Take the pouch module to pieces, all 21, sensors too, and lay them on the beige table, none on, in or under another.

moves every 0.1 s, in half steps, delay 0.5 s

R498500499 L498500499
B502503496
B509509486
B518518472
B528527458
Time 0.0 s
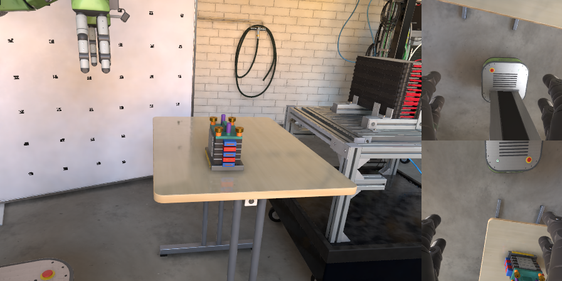C519 R443518418500600500466500594126t518426647i518574647m482574647r482426647e377483389 L420525494500600500534500406126t518574647i518426647m482426647r482574647e348487484

R505500512 L505504512 B536535447
B543540437
B546544430
B549546426
B550546425
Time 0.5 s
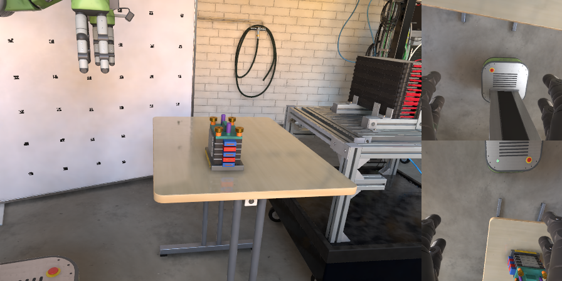C519 R444518418500600501471500596126t518426647i518574647m482574647r482426647e377483393 L425524495500600501529501404126t518574647i518426647m482426647r482574647e352487489

B549544428
B544541434
B538536442
B530529454
B522521467
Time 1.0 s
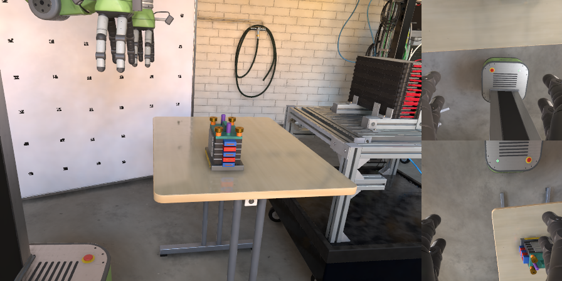C519 R454518424500600500494500600126t518426647i518574647m482574647r482426647e383483413 L455525503500600500506500400126t518574647i518426647m482426647r482574647e380487512

B512513481
hold
hold
hold
hold
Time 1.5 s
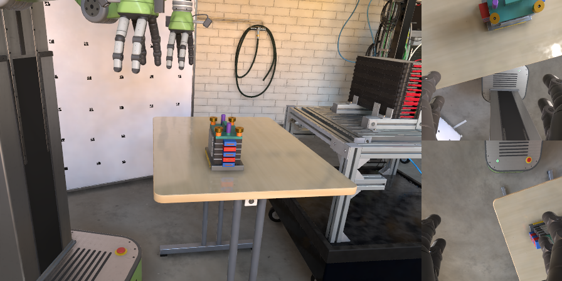C519 R465518426500600500515500599126t518426647i518574647m482574647r482426647e392483430 L482525503499600500485500401126t518574647i518426647m482426647r482574647e411487528

hold
hold
hold
hold
hold
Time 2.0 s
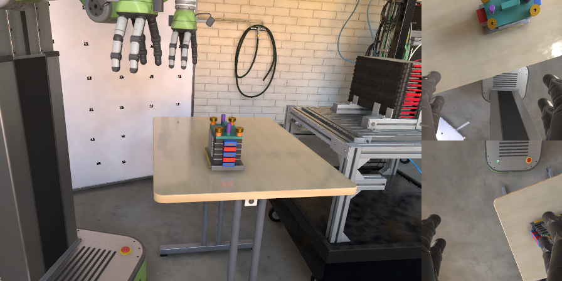C519 R464518425500600500517500599126t518426647i518574647m482574647r482426647e393483433 L483524502500600500483500401126t518574647i518426647m482426647r482574647e416487530

R498500499 L516498518511500491500t500498500i500502500m500502500r500498500
R506504500 L540500539524502481500t500492500i500508500m500508500r500492500
R516510500 L561496551532504474500t500488500i500512500m500512500r500488500
R523514498 L570490556536504470500t500489500i500511500m500511500r500489500
R531518494 L579480558540504465500t500492500i500511500m500511500r500489500
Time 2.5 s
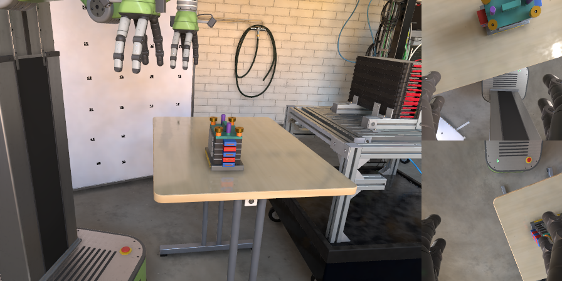C519 R465518425500600500517500599126t518426647i518574647m482574647r482426647e394483433 L484525503500600500483500401126t518574647i518426647m482426647r482574647e416487529

R535522490500502500500 L586470556542506462500t500494500i500511500m500511500r500489500
R537526481500506500500 L593456551543510458500t500495500i500511500m500511500r500489500
R540528471498510499500e538516492 L596442544546512455500t500495500i500511500m500511500r500489500
R540530455500514497500e538510492 L598426533545516452500t500493500i500511500m500511500r500489500e512516492
R539532441500518497500 L598414520545520449500t500492500i500511500m500511500r500489500
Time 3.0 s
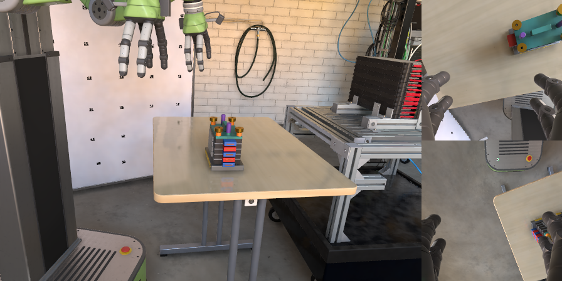C519 R469520425500600500517500599126t518426647i518574647m482574647r482426647e397485432 L497523514518596523483526405107t518561647i518439647m482439647r482561647e418489528

R535532427500522497500 L595402502545524449500t500491500i500512500m500512500r500488500
R529532415498524499500 L589396484545526446500t500491500i500512500m500512500r500488500
R520530405498526499500 L583392463544530448500t500491500i500512500m500512500r500488500
R510528398498528499500 L575392445541534451500t500492500i500512500m500512500r500488500
R496524395498530499500e521508468 L563392428541538454500t500489500i500512500m500512500r500488500e508506494
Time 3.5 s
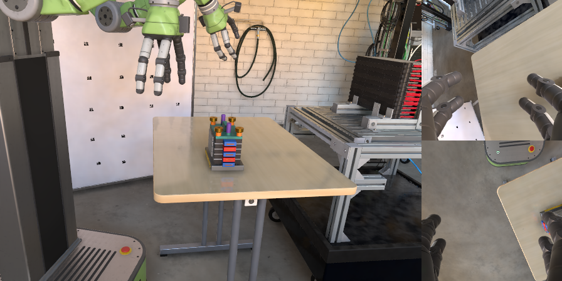C519 R479528417499600500525500597126t518426647i518574647m482574647r482426647e407489431 L522509526553568551491564424081t518552647i518455647m482455647r482545647e424494526

R484520395498530499500 L552398413540540455500t500488500i500506500m500506500r500494500
R473516402498530499500 L539410400536542460500t500488500i500506500m500506500r500494500
R464512409498528499500 L530422392535542464500t500487500i500504500m500504500r500496500
R458506423498526499500 L520434386534544469500t500492498i500515496m500515496r500485496
R456502434497524500500 L511446387533542473500t500498500i500502500m500502500r500498500
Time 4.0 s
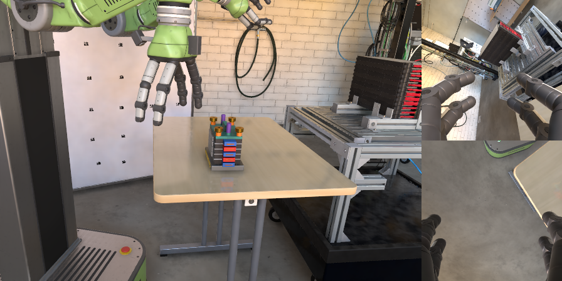C519 R486536394499600501546500589126t518426647i518574647m482574647r482426647e417493425 L545481519584519551509588453050t518538647i518472647m482472647r482528647e429497522

R457500448497520500500 L503460390529540478500t500496499i500504499m500504499r500496499
R462498461497516500500 L498468397527538481500t500499500i500495501m500495501r500506501
R474498475497510500500 L493482408524534487500t500498500r500504501
R483498486497506500500 L490488424522530490500
R491498495 L492494454514520493500
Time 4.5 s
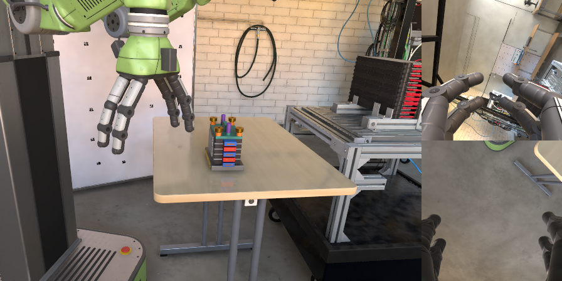C519 R478540371500600502566499575126t518426647i518574647m482574647r482426647e419494417 L555460491596480518524594476020t518521646i518485645m482485645r482515645e432498519

hold
R499498502500500500500 L497498500
hold
hold
L497498500501502498500
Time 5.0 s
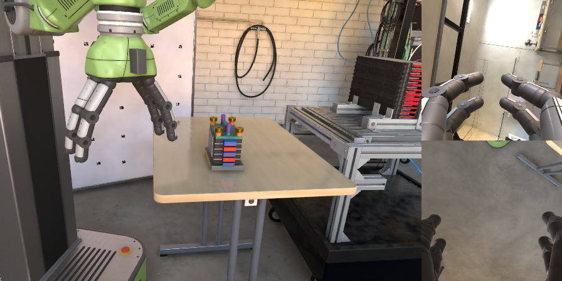C519 R472540363500600500574500568126t518426647i518574647m482574647r482426647e417495415 L555454467593467486532594489022t518519646i518481646m482481646r482519647e435497517

L495494491503504497500
L491490479506508492500
L487488466509514489500
L483488455514520486500
L478492440520526485500
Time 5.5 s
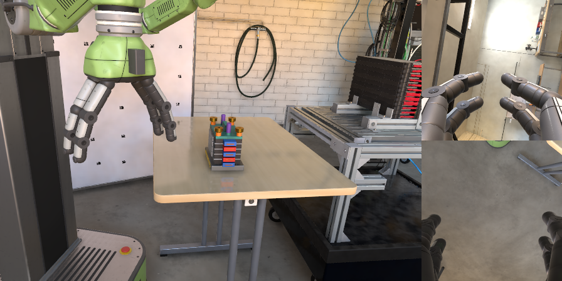C519 R472540362500600500574500567126t518426647i518574647m482574647r482426647e417495415 L555454466593466483532594489022t518519646i518481646m482481646r482519647e435497517

L471500426524532487500
L464514415530536489500
L459534408536540491500e506490500
L456558406541544498500e507492498
L454586409550544506500e508494496
